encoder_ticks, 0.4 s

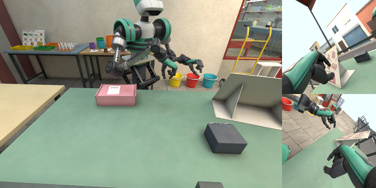R joints 38 36 -15 111 70 -96 -22, 468 -170 959, -7 1 -100, 49 87 -3, 11, tips 15 28 124, 15 65 125, 6 44 74, -10 40 66, -21 39 59. L joints 8 29 -27 123 153 29 -122, 538 81 947, 74 -29 -60, -61 7 -79, 11, tips 15 -28 124, 15 -66 126, 7 -44 74, -10 -40 66, -22 -39 59. Torso joints 250. Base. Camera 930 -774 1297, -65 54 -53, 64 77 1
2479,2461,1877,3307,2848,961,1794,11,15,28,124,15,65,125,6,44,74,-10,40,66,-21,39,59,2139,2376,1736,3442,3791,2376,655,11,15,-28,124,15,-66,126,7,-44,74,-10,-40,66,-22,-39,59,250,0,0,2048

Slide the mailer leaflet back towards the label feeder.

2544,2411,1897,3209,2832,994,1908,34,15,13,124,15,81,125,6,44,74,-10,40,66,-21,39,59,2139,2376,1736,3443,3790,2376,655,12,14,-28,125,15,-65,126,7,-44,74,-10,-40,66,-22,-40,59,250,0,0,2048
